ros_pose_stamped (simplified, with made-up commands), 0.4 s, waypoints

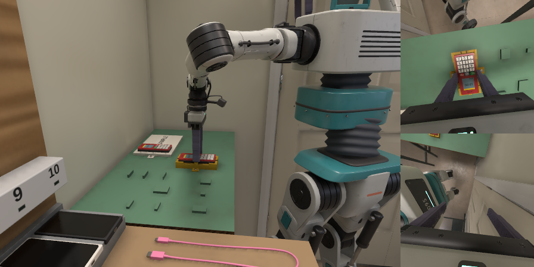R 313 -26 504, -4 -11 -99, 92 -40 1, 128. L 191 464 40, -1 1 -100, -90 43 1, 57. Base. Camera -617 717 388, 91 -30 -30, -31 -95 0
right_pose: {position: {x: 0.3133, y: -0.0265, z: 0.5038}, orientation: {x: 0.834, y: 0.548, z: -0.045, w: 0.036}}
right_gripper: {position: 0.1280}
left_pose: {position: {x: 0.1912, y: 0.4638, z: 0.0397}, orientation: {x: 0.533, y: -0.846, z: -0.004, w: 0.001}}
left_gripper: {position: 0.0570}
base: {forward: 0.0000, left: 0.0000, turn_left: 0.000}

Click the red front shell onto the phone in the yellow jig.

right_pose: {position: {x: 0.3132, y: -0.0266, z: 0.5037}, orientation: {x: 0.834, y: 0.548, z: -0.045, w: 0.036}}
left_pose: {position: {x: 0.1911, y: 0.4638, z: 0.0439}, orientation: {x: 0.533, y: -0.846, z: -0.004, w: 0.000}}
left_gripper: {position: 0.0700}
